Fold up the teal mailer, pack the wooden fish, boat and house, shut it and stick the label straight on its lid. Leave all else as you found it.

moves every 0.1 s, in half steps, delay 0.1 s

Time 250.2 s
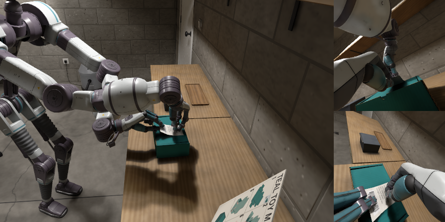C531 R514653474490599495563510577000t521550653i530564655m506564654e396611461 L494651469587547514456588481000t522450653i525433655m509444581e417625568

Rt501503499
hold
Lt500496499
Lt500498499i500502499
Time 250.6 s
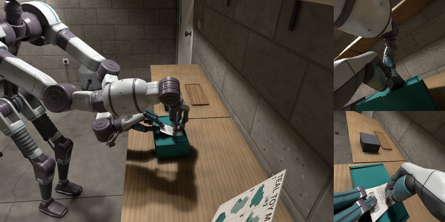C531 R514653474490599495563510577000t521550653i530564655m506563654e396612461 L493652469587547514456588481000t522450653i525433655m509444581e417625568

L500498500t501500500i500499500
Lt500501500
Rt501502499 Lt500501500i500499500
Lt500501500i500499500
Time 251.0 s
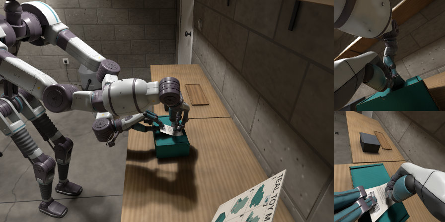C531 R514653474490599495563510577000t521550653i530564655m506563654e396612461 L493651469587547514456588481000t522451653i525432655m509444581e417625568

Lt500502500i500498500
Lt500506500i499495500m500500501
Lt500511500i499491500m500500503
Lt499512499m500503506
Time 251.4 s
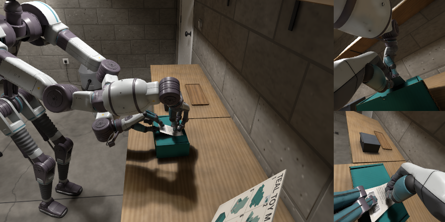C531 R514653474490599495563510577000t521549653i530564655m506563654e396612461 L493651469587547514456588481000t522456653i524428655m509444582e417625568

Lt499509499m500502506
Lt499506500m500500503
Lt500503500m500500503
Lm500500503
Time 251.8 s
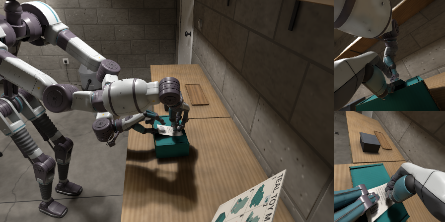C531 R514653474490599495563510577000t521549653i530564655m506563654e396612461 L494651469587547514456588481010t521465652i524422655m509446588e417625568

Ri501500499 L498500499t500501500m500500503
Lt500500501m500500503
Rt500502499 Lm500499502
Ri500499500 L498498499t500499501m500499502
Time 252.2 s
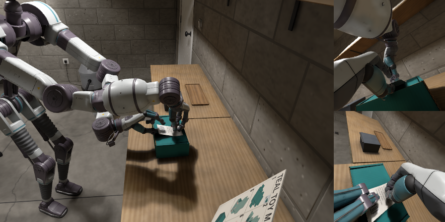C531 R514653474490599495563510577000t521550653i531564654m506563653e396612461 L493651469587547514456588481011t521466653i524422655m509446591e417625568

Lt500498500
L500498497
L500498497t500497500
hold
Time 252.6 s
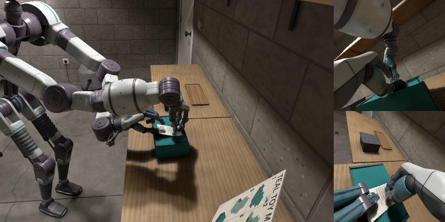C531 R514653474490599495563510577000t520549652i531564654m506563653e396612461 L493651469587547514456588481010t521464653i524422655m509446593e417625568

Rt501503500 L500498500
L497498500t501498500
L493498500
L487500498
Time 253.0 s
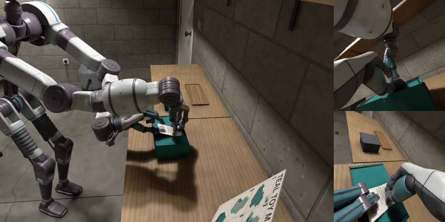C531 R514653474490599495563510577000t521550653i531564654m506563653e396612461 L493650469587547514456588481008t521462654i524422655m509446593e417625568

L484500495
L481500496t500499499
L482500497t500500499
L484504498
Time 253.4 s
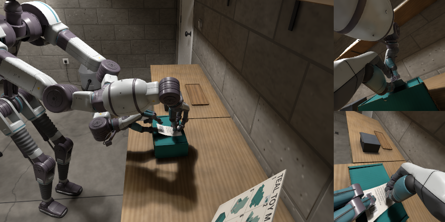C531 R514653474490599495563510577000t521550653i531564654m506563653e396612461 L490650468587547514456588481007t522461653i524422655m509446593e417625568

L485502496t499501500
L481502496502500501500
L474502495505502504500
L465506493507504508500e505498506
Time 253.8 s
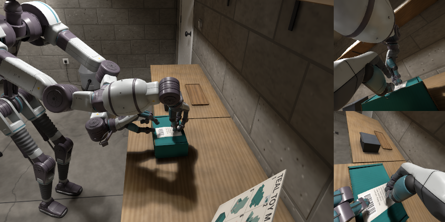C531 R514653474490599495563510577000t521550653i531563654m506563653e396612461 L485650467587547514456588482008t521462653i524422655m509446593e416627568

L455506493510506510500
Rt500502499 L455512493509508514500
L461526498507506520500
L480544507502504527500
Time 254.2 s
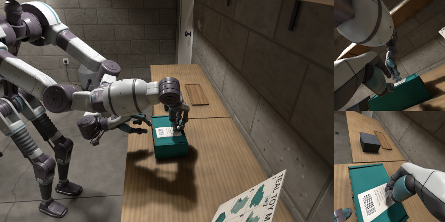C531 R514653474490599495563510577000t520549653i531563654m506563653e396612461 L476652466583554513447584489008t521462653i524422655m509446593e417628571

L496562515497504533500e494522528
Rt501502499 L511560516497504530500e497516528
L519540512498502519500e500508517
L524522505
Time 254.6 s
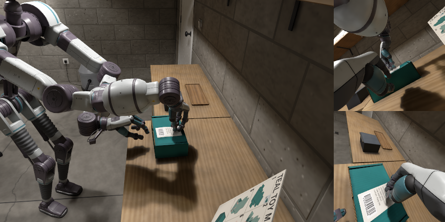C531 R514653474490599495563510577000t520549653i531563654m506563653e396612461 L475663468572568511432573490008t521462653i524422655m509446593e416631575

L525518504
L519512502
hold
L504502501
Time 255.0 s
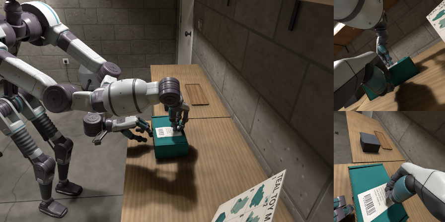C531 R514653474490599495563510577000t520549652i531563654m506563653e396612461 L479667469570570511430571490007t521462653i524423654m509446593e416632576

L504502501i499497501
hold
R494508498 L502502504500508500500i499496501
R484508498 L499502512500520497500
R475508496499502502500e475530476 L497502518498530496500i499495501
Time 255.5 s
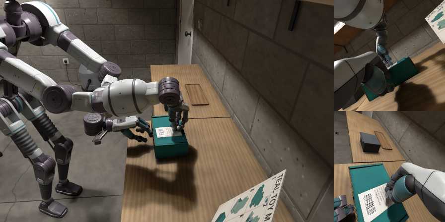C531 R513653474490599495563510577000t520549652i531564654m506563654e396612461 L479667469571570508430571493007t521462653i524424654m509446593e416632577

R468508496 L496502519498532496500e525486579
R464508495 L496498519501532496500e524480578
R460508493 L495498516501532496500e520480576
R462508494t501503500 L495502514500526497500e514486558
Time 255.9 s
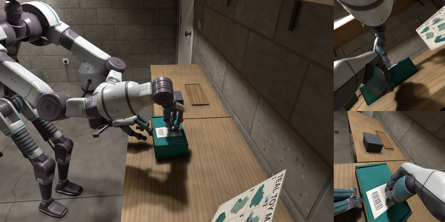C531 R506653473490599495564510576000t520549652i531564654m506563654e389621455 L477666473573567490434574510009t521462653i523420655m509445593e421628596

R462508494 Li500501500
R462508494
R462506494 Li500502499
R460506493
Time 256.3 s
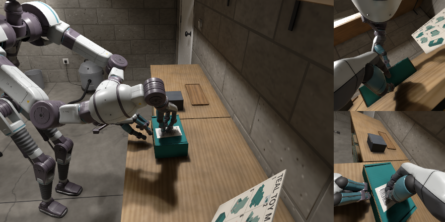C531 R499653472490599495564510576000t521550653i531564654m506563654e383627451 L477667473573567485434574514009t521462653i523421655m509445593e422627600

R462506494 Li500501500
R472506497
R487506498
hold
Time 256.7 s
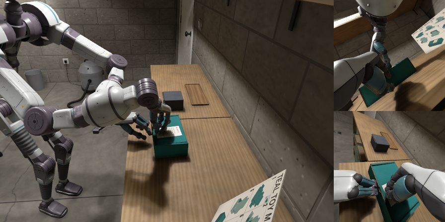C531 R493654471490599495564510576000t521550653i531564654m506563654e379631449 L477667473573567485434574514008t521462653i523422655m509445593e422627600

hold
R500482500t501502499 L479498511t500502500i500498500
R500458497t501495500i500506501m499507501 L456490525t500506500i499494499
R503440477t500484501i499512501m499518501 L451472541501500506500t500509500i499491499e505492544
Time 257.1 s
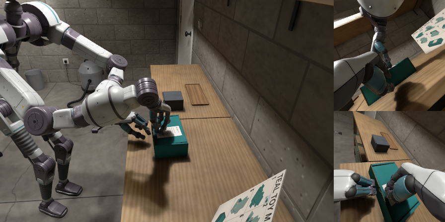C531 R493650470489599495564511576000t521549652i531566655m506565654e380630448 L473666476573567485434574514011t521465653i523420655m509445593e422629603

R503442452t500479501i501522501m500523501 L460454553502500511500t500508500i499492500e512478554
R507444425t500483500i500517500m500517500 L467440560504500515500e514470561
R509448409i500512499 L472438564506500519500e513468562
R510444400i499504500 L478438569505500516500e511466568
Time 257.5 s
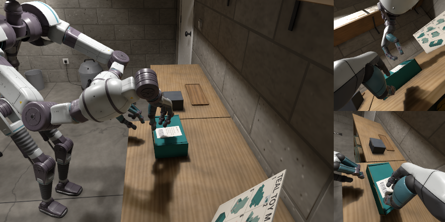C531 R494638457489599495564511576038t521529653i531587655m506588655e382620443 L465655488566574486428567516023t521472653i522412655m509445593e424623615

R509444402i499502500 L483446575505498514500e506468572
R509446402500500500500 L487452583502498511500e502470577
R508448410 L490452586503498510500e498466582
R505468444 L491456588503500510500e496466585
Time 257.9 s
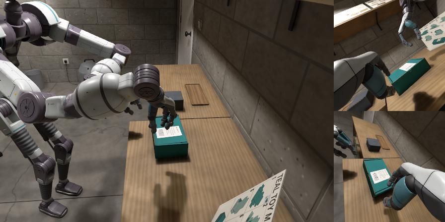C531 R496627436489599496564510577040t521528653i530589655m505588655e386606437 L461645504560579487422561516023t521472653i522412655m509445593e424617631

R501486478 L491458581503500510500e492466580
L493476552e494480551
L500488520
R501500498
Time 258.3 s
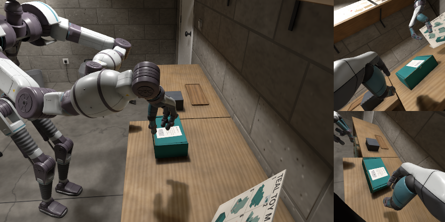C531 R497624434489599495564510576040t521528653i530589655m505588655e386604436 L460639516556582488420558517023t521472653i522412655m509445593e423612643

hold
hold
hold
R500500503
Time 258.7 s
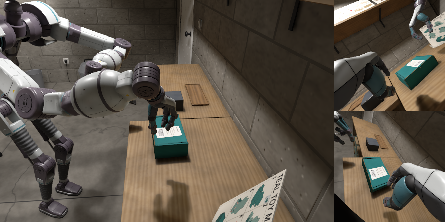C531 R497625433489599495564510576040t521528653i530589655m505588655e386604436 L460639515556582488420557517023t521472653i522412655m509445593e423612642

R500500503 L499498502
hold
hold
hold
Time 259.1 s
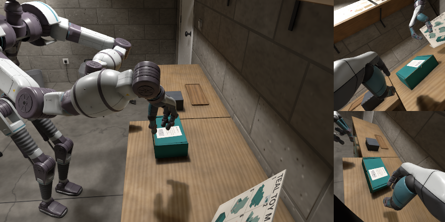C531 R497625434489599495564510576040t521528653i530589655m505588655e386604436 L460639516556582488420557517023t521472653i522412655m509445593e423612642

hold
hold
hold
hold
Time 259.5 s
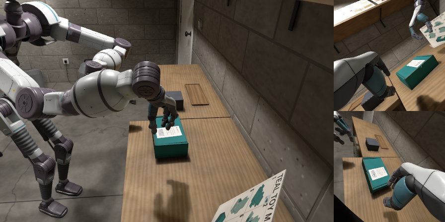C531 R497625434489599495564510576040t521528653i530589655m505588655e386604436 L460639516556582488420557517023t521472653i522412655m509445593e423612642

hold
hold
hold
hold
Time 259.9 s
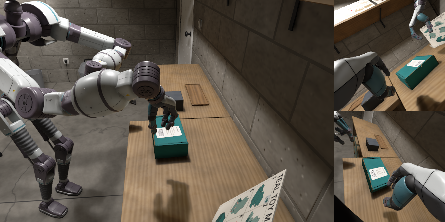C531 R497625434489599495564510576040t521528653i530589655m505588655e386604436 L460639516556582488420557517023t521472653i522412655m509445593e423612642

done
